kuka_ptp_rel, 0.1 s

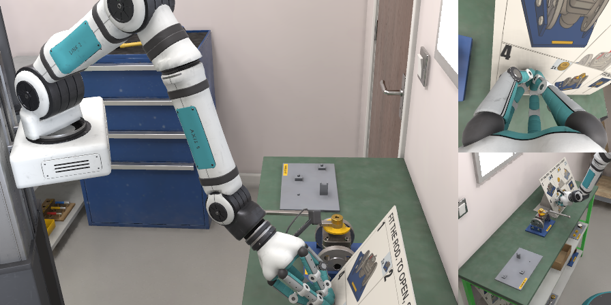R joints 46 49 113 0 -35 108, 519 -469 948, 56 -57 -60, -81 -53 -25, 6, tips 0 -11 147, 6 -1 150, 4 10 152, -7 8 149, -10 -3 150. Torso joints 802. Camera 198 -1186 1640, 19 88 -44, 97 -24 -5

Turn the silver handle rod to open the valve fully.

PTP_REL {A1 -0.07, A2 -0.67, A3 0.69, A4 0.10, A5 -0.03, A6 -0.04}
GRIP(0.0)
SET_index({index_x 1.0, index_y 0.0, index_z -1.0})
